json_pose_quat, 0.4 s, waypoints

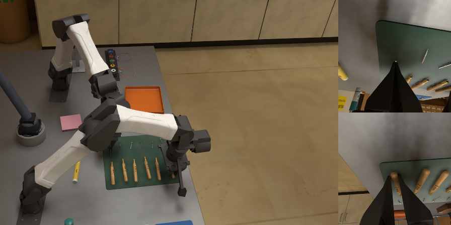R 506 -171 16, -9 42 -90, -96 -28 -4, 15. L 287 -64 16, 4 -51 -86, 100 8 0, 1. Camera 363 -1108 1133, 8 74 -66, 100 -4 8
{"right": {"position": [0.506, -0.171, 0.016], "rotation": [0.148, -0.783, 0.581, 0.165], "gripper": 0.015}, "left": {"position": [0.287, -0.064, 0.016], "rotation": [0.194, 0.653, 0.710, -0.178], "gripper": 0.001}}

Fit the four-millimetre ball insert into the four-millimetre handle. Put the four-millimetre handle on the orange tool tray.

{"right": {"position": [0.505, -0.171, 0.017], "rotation": [0.149, -0.784, 0.580, 0.164], "gripper": 0.000}, "left": {"position": [0.287, -0.063, 0.017], "rotation": [0.189, 0.653, 0.712, -0.175], "gripper": 0.000}}
